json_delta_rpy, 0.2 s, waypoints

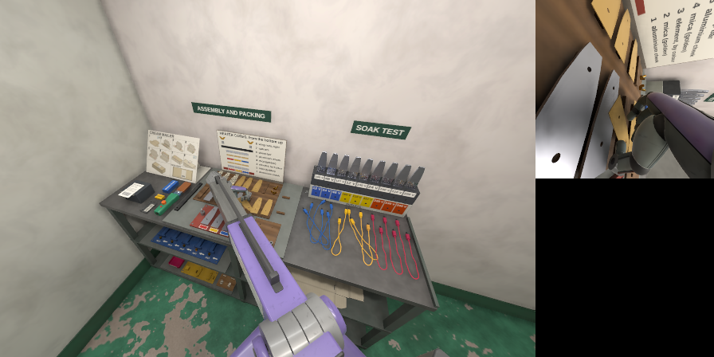R 671 -289 829, -64 5 -76, -7 -100 -1, 19, tips 16 21 105, 17 75 105, 6 36 87, -9 32 79, -18 32 70. Base. Camera 21 113 1618, 59 -52 -62, -66 -75 0

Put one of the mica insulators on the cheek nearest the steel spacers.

{"arm": {"position": {"x": 0.1, "y": -0.3, "z": -2.4}, "rotation": {"roll": 0.0, "pitch": -0.1, "yaw": 0.0}, "thumb": {"thumb_x": 0.0, "thumb_y": -0.3, "thumb_z": 0.2}, "index": {"index_x": -0.2, "index_y": -0.6, "index_z": 0.0}, "middle": {"middle_x": 0.0, "middle_y": 0.2, "middle_z": -0.4}, "ring": {"ring_x": -0.8, "ring_y": -0.6, "ring_z": -0.4}, "little": {"little_x": 0.3, "little_y": 0.7, "little_z": 0.2}}}
